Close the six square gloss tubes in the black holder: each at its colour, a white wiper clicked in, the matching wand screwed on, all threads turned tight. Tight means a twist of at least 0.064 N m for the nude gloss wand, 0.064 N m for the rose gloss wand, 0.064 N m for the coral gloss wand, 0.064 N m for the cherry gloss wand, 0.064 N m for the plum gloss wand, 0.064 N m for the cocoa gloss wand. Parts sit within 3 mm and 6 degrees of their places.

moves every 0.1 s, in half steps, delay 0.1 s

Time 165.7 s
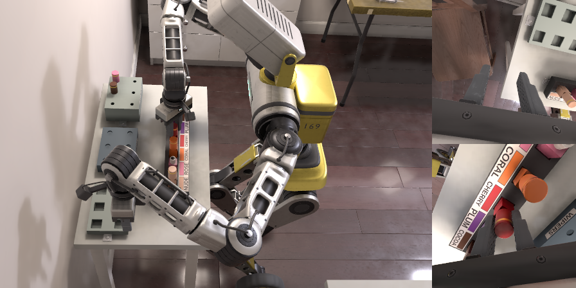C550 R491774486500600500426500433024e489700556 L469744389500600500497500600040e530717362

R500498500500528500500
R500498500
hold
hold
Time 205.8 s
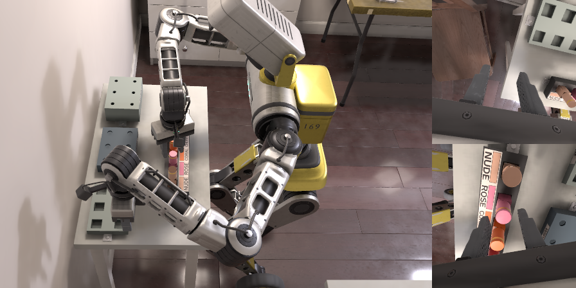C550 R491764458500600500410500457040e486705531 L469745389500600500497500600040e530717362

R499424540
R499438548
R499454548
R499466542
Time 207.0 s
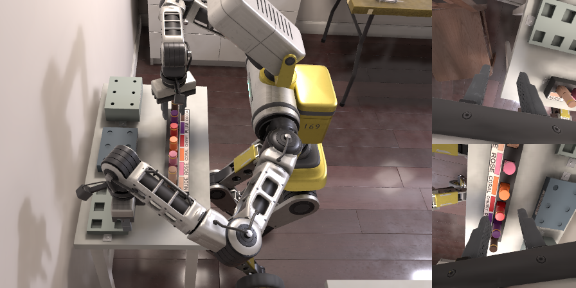C550 R491741473500600500410500457040e489695545 L469745389500600500497500600040e530717362

hold
hold
hold
hold
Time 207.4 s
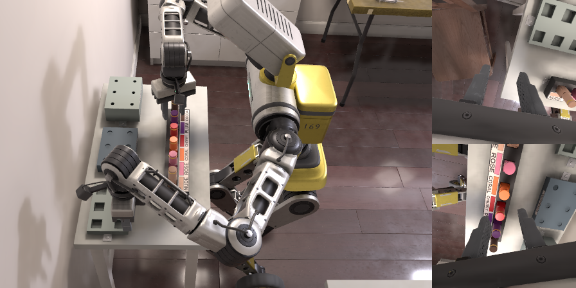C550 R491741473500600500410500457040e489695545 L469745389500600500497500600040e530717362

done
